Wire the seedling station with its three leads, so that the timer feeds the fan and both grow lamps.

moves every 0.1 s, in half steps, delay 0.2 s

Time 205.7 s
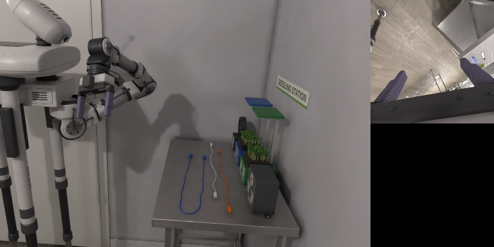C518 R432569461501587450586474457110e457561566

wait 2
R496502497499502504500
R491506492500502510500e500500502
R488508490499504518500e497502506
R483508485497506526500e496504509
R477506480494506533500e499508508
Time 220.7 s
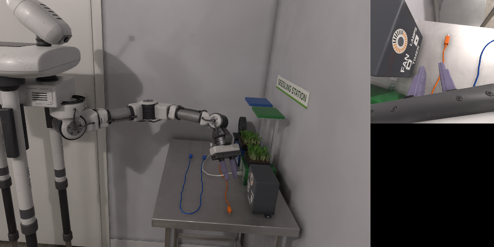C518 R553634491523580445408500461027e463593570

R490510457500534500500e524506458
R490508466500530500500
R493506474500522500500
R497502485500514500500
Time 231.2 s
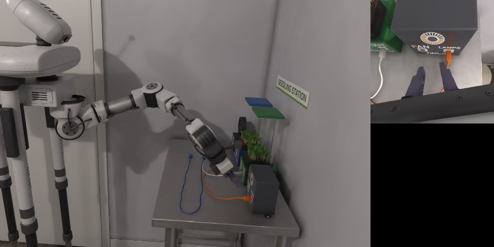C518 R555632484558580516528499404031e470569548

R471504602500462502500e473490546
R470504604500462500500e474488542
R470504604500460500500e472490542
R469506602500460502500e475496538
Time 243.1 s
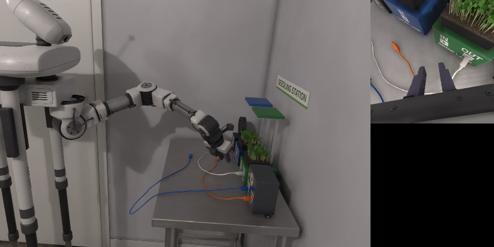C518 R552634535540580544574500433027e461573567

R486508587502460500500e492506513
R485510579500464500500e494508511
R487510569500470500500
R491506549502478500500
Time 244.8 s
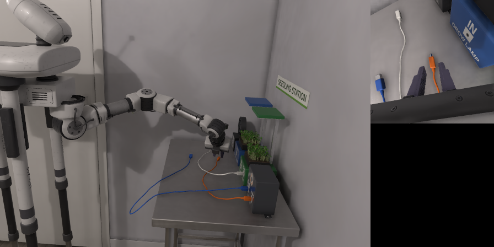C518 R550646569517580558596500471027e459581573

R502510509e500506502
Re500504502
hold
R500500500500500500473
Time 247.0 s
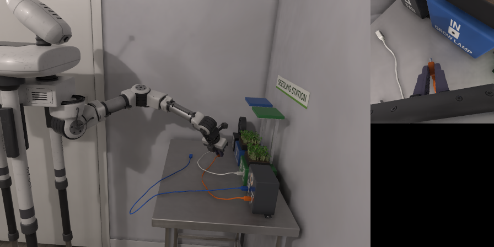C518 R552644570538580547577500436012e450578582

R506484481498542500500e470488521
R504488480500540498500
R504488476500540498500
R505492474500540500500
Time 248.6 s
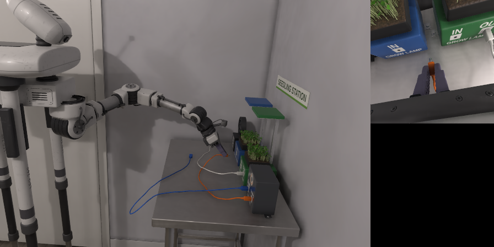C518 R555638555560580498498500400012e438580592

R508514455e526498482
R513518439e535500476
R520518435500502500500e540502471
R524516446
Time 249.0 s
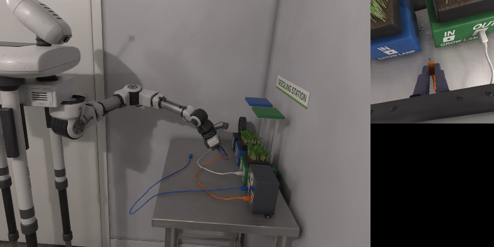C518 R556639551560580499498500400012e440580590

R529510465
R532504480
R530502491
R525502497
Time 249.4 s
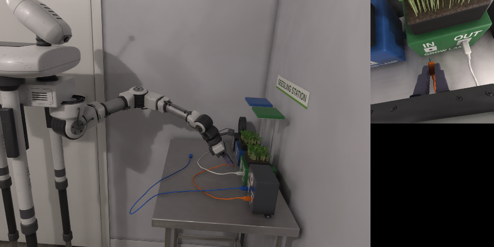C518 R562643539560580498497500400012e448581585

R522500500
R521498498
R522502500
R524502500
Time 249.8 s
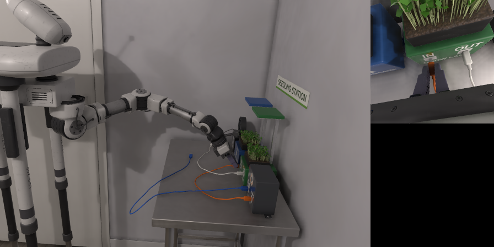C518 R567643538560580498497500400012e452583581

R520502500500500498500
hold
hold
R506502501
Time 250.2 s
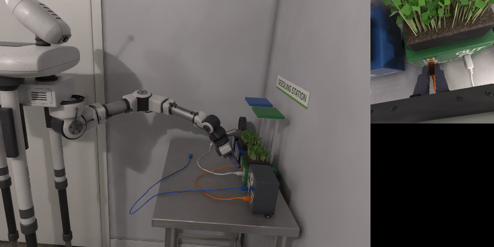C518 R568643538559581498497500400012e454584580

R498502502e495494505
R496502501e493490505
Re498494502
hold
hold
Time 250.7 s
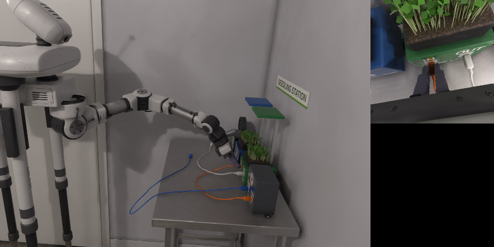C518 R568643538560580498497500400012e453583580

R498500500
R500500500500500502515
hold
hold
hold
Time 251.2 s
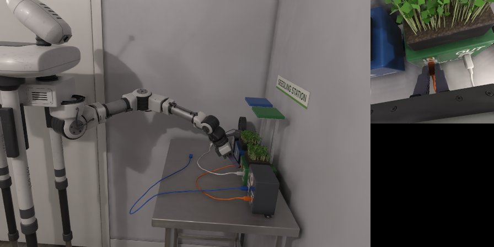C518 R568643538560580498497500400012e453583580

hold
hold
R502500500
hold
hold
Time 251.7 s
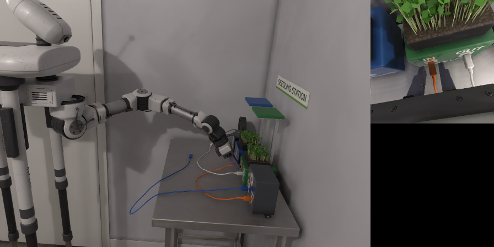C518 R568643538560580498497500400027e453583580

hold
R494494501500496500500
R489488502500492500500
R481474505500484498500
R474464507500476498500
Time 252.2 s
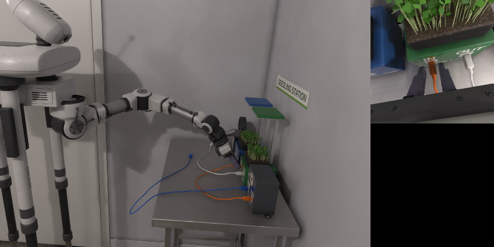C518 R568642538560580499499500400027e453583580

R466462518500468500500
R466466532500464500500
R469476549500462500500e483466505
R474486562500462500500e485470503
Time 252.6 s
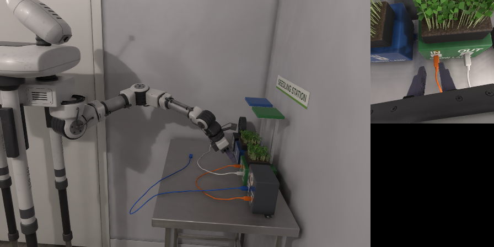C518 R562635541560580510517500401027e451577581

R478496575502462502500
R479502578500462502500
R481502580500462500500
R481502580500462500500e491494506
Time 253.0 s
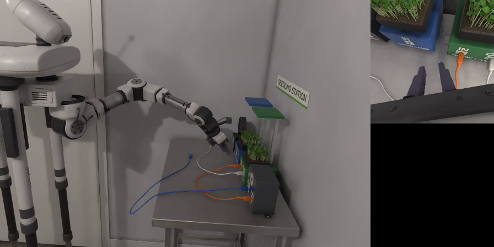C518 R556633554555580526543500410027e447572583

R481504580502462500500e493492503
R479504578502462500500e496494501
R479506580500460500500e495502503
R479506580500462500500e497504504
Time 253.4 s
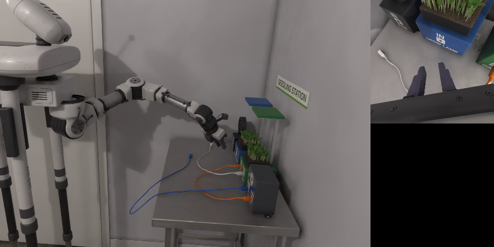C518 R553633568547580538563500422027e445571584

R479508580502462500500e497506504
R478508577502462500500e502508502
R478510575502462500500e504510501
R478510575500462500500e506510499
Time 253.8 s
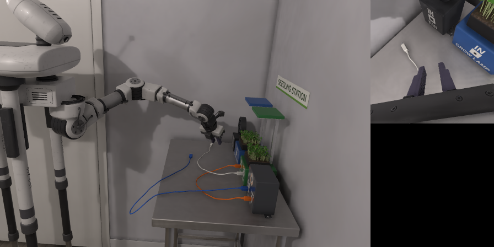C518 R548635587533579551584500446027e444571585

R482508566500466500500
R484506556500472500500
R489506539502480500500
R493504525502488500500
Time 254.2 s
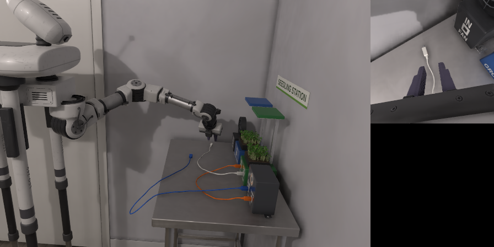C518 R544636601519579558595500469027e445574585

R496502509
R497500504500498500500
R500500500
hold
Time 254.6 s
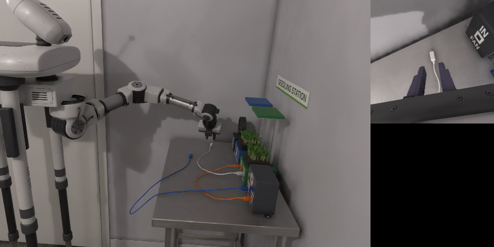C518 R542637606514579560597500476027e446575585

hold
R503508507
R506518513
R509534526
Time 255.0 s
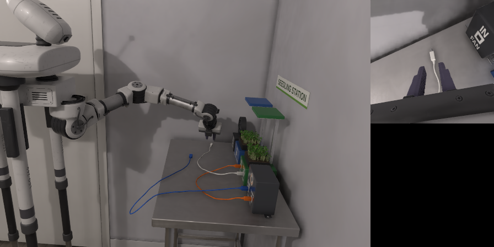C518 R542637606514579560597500476027e446576585

R512546535500498500500e513528496
R511548539
R508542532
R506530523
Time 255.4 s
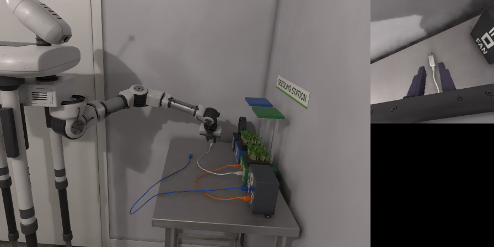C518 R544645612514579560597500477027e447580585

R503520515
R503510507
hold
hold
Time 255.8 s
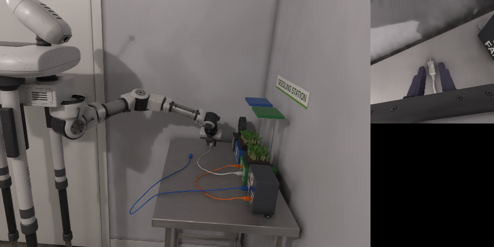C518 R545650616514579560597500477027e449585584

R500500502500500500473
hold
R500500500
hold
hold
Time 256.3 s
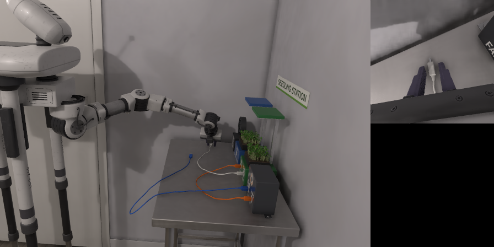C518 R546651617514579560597500477027e449585584

hold
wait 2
R500496500500504500500
R500492498500508500500
R500486498500516498500
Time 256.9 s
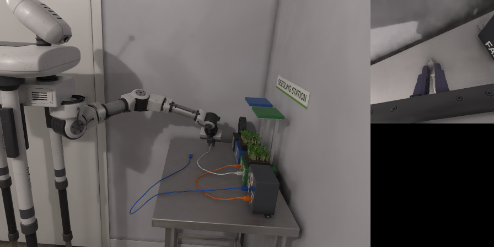C518 R546651616514579560597500477012e449585584

R503480496500524498500
R503474494500532500500e468474520
R506472491500536500500e466472520
R506474489500538500500
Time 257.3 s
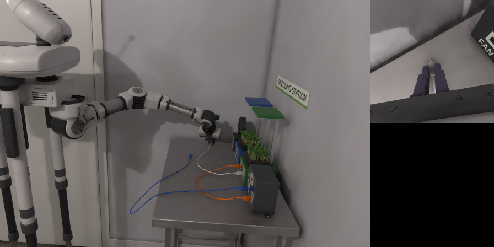C518 R546648616521579558594500467012e445583587

R506474487498538500500
R507478483498538500500
R510480481500538500500
R512486478500538500500e475492512
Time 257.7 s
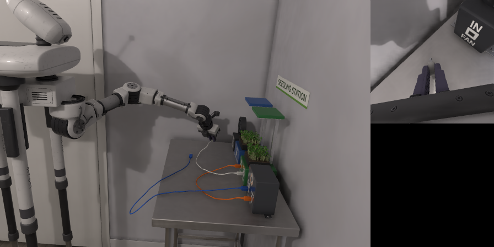C518 R547643614535579551582500443012e438579591

R513488476500538500500
R511490472500538500500
R511492472498538500500
R514496468498540500500
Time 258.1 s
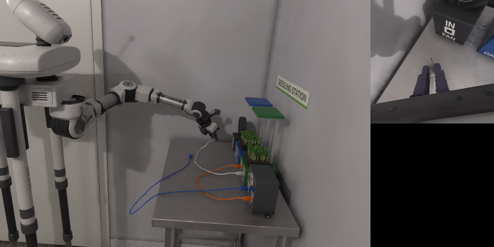C518 R549639609548579538561500421012e433577594

R514498466500538500500e488512508
R515500464500538500500e495510505
R515500464500538500500e499514504
R514500466500538500500e495522505
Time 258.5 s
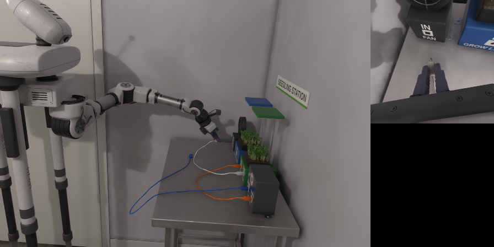C518 R552638602557579523537500407012e430580596

R512498466500538500500e499524504
R510498469500534500500e502520502
R509498475500528500500e504518501
R508502481500520500500e502516500
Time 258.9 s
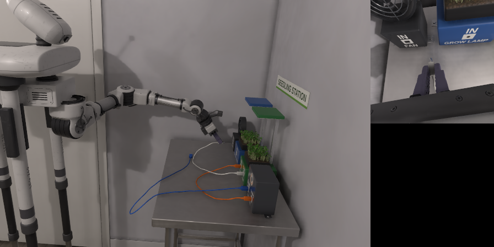C518 R555638596560579509514500401012e429583597

R504500489500514500500e502512500
R501500494e500504500
hold
hold
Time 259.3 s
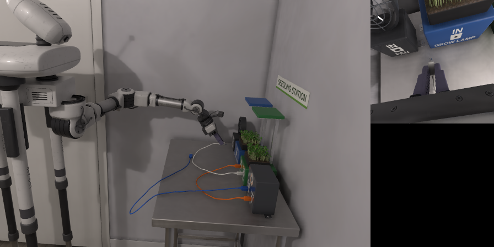C518 R556638591561579499498500400012e430586597

hold
R504504489
R507506475
R512512456
R515516442e525492486
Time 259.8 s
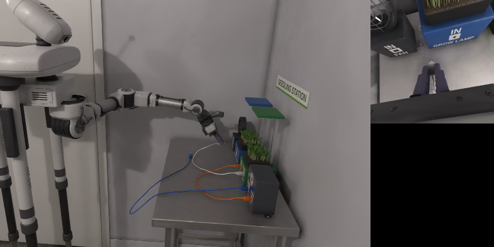C518 R557638590561579499498500400012e430586597

R520518437
R525514444
R530510461
R533506478
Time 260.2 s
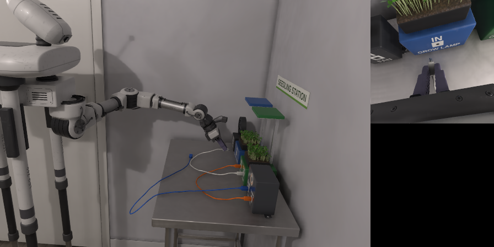C518 R560641578561579499498500400012e435586595

R530502491
R525500497
R522498500
R520500500
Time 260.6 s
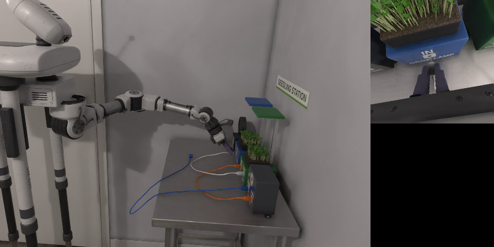C518 R566643574561579499498500400012e441588591

R522500500
R522502500e517498487
R518502499e512496490
Re509504494
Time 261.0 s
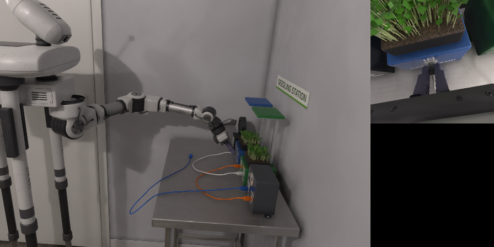C518 R569642574560580498498500400012e445589588

hold
hold
R508502499
R500502500
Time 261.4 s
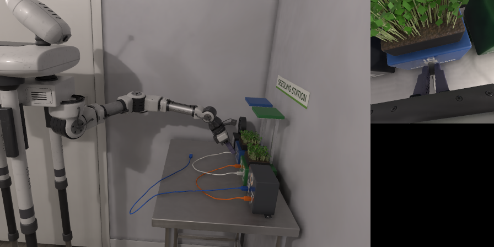C518 R569642574559581498497500400012e445588588

R498502500
hold
hold
R500500498
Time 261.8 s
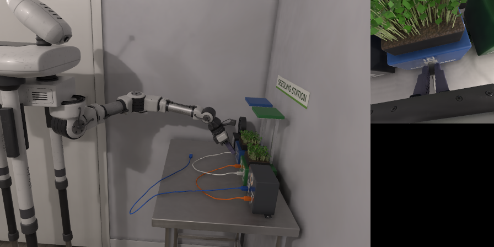C518 R569643574561579499498500400012e444588589

R502500498500500502515
hold
hold
hold
hold
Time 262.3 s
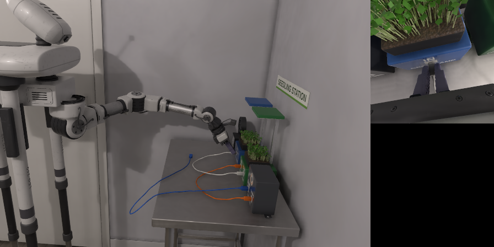C518 R569642574560580499498500400014e445588588

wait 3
R498496502500498500500
R493492503500492500500
R487482504500484500500
R479476504500476500500e485458503
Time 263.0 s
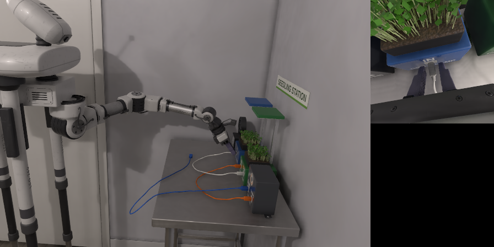C518 R569642574560580499498500400027e445588588

R473470505500470500500e486448501
R467468504500464500504
R463472501500462502500
R459478501500462502500
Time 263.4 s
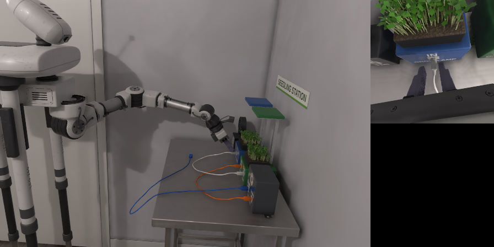C518 R565638575560580508514500401027e442581589

R456484498500462502500
R452490495500462502500
R450498493500462502500
R449500490500462502500e496492499
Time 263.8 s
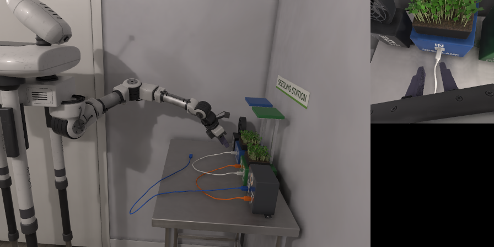C518 R557633575555580524540500408031e440572589

R447502488500462502500e498500502
R447502488498462502500e500496498
R447504490498460500500
R447504488500460500500e505502497
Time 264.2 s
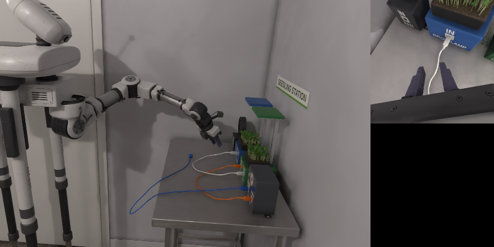C518 R546632573546580538563500422031e438570589

R447506488500462502500e508514499
R447508488500462502500e508514499
R445508488500462502500
R446508486500462502500
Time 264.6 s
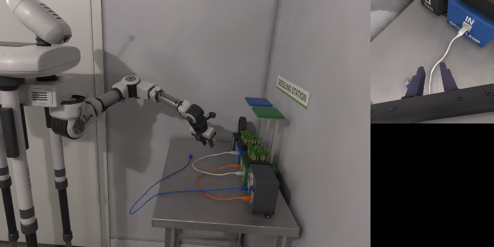C518 R535633571534581548582499443031e439570588

R445508488500462502500
R447510488500462502500
R453508489498466500500e505496495
R461508489498472500500
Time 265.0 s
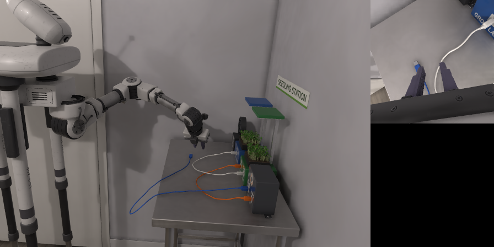C518 R524635568519581555594500467031e440571588

R473504493500480502500
R483504495500488502500e503488493
R490502498
R496500499500498500500
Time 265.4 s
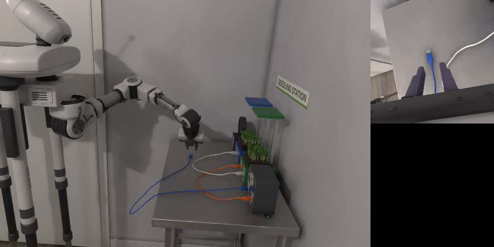C518 R516636566508581557599500487031e441571587

hold
hold
hold
R501508506
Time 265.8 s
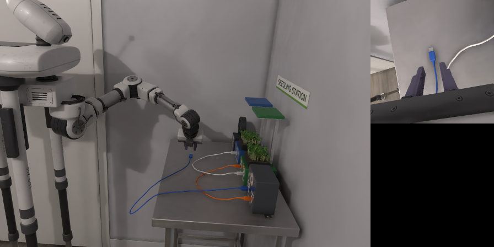C518 R515637566506582558599500490031e441569586

R501518514
R503536527
R506548536
R505552538500498500500e496524511
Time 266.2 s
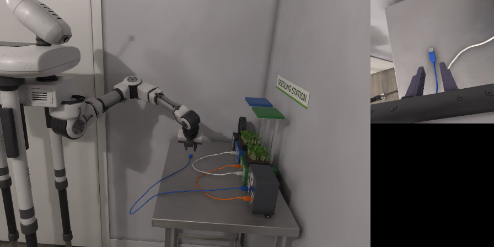C518 R515638567506582558599500490031e441570587

R504544531e496520509
R502532523e497516507
R501522514e497512506
R501512508e497506504
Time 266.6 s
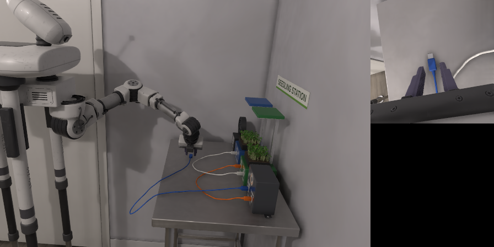C518 R516648574505582558600500490031e440575589

Re498500502
hold
R500498500500500500469
hold
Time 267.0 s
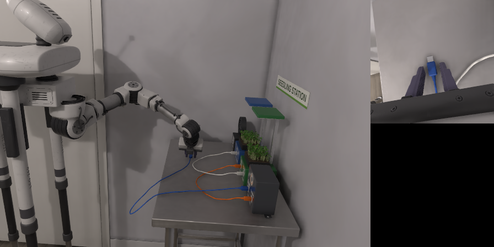C518 R516651576506582558600500490031e440577590

R500500500
hold
hold
hold
hold
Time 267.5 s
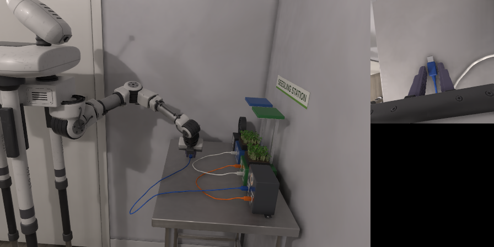C518 R516651576506582558600500490017e440577590

hold
R500494498500504500500
R500488498500508500500
R503478496500516500500
R505468495500524500500
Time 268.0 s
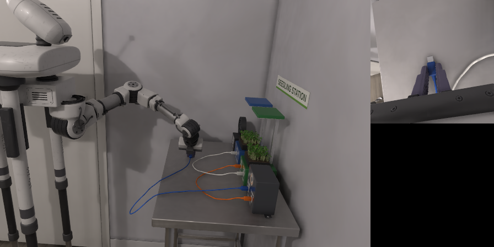C518 R516650576507582557599500489016e440577590

R507462495500532500500
R512458500500536500500e466466510
R519464508500538500500
R524470513500538500500
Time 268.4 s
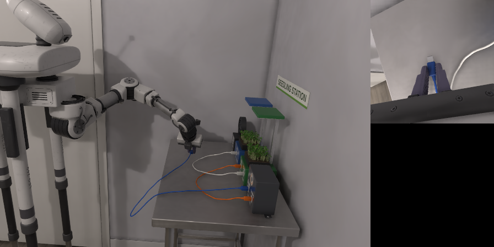C518 R517644575517582555596500470016e436573591

R531478520500538500500
R538484527500538498500
R541488532500538498500e475504514
R541492532500538500500e477504512
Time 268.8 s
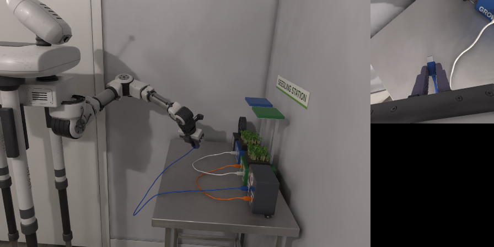C518 R523638578531582549584501446016e429569594

R543494530500538500500e481512513
R543498530498538500500e483518513
R543500530500538498500e488520512
R544500528500540498500e490522510
